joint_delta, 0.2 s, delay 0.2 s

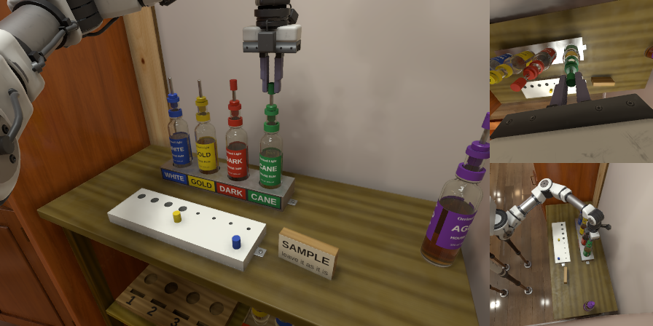R joints -38 107 83 91 74 96 119, 764 -91 303, 2 0 -100, 9 -100 0, 16. Torso joints 646. Base. Camera 176 -319 457, 78 40 -48, 44 -90 -4

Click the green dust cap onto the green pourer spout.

R501505496495493508504484 T499 B500500500
